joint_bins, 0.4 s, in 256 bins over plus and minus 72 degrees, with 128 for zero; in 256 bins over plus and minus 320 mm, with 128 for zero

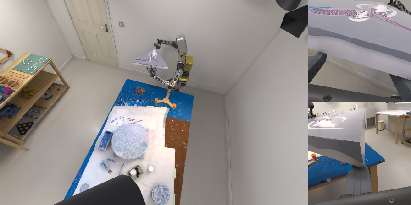R joints 60 60 -45 105 -53 41 -49, 502 -133 1119, 38 91 -15, 92 -37 8, 0. L joints 49 70 -28 90 -37 72 -65, 468 280 1117, 27 -93 -24, -96 -26 -6, 110. Torso joints 366. Base. Camera 249 1789 2489, 4 -55 -83, -98 -18 7

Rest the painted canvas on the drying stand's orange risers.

128 128 128 128 128 128 128 1 128 128 128 128 128 128 128 255 128 128 128 128
